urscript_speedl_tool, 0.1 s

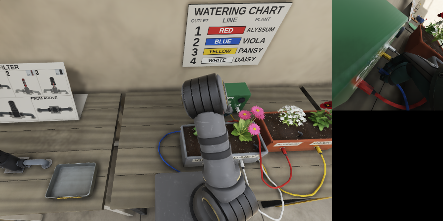R 284 672 474, -11 97 22, 99 10 4, 9, tips 13 28 104, 19 51 105, 6 48 105. Base. Head -3 53. Camera 1557, 0 80 60, 100 0 0

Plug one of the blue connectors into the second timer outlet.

speedl(in_tool([0.015, 0.000, 0.005, 0.01, 0.01, -0.04]), a=5)
rq_move(255)
set_thumb([0.000, 0.000, 0.000])
set_index([0.000, 0.000, 0.000])
set_middle([0.000, 0.000, 0.000])
set_base([0.000, 0.000, 0.00])
set_head([0.00, 0.00])
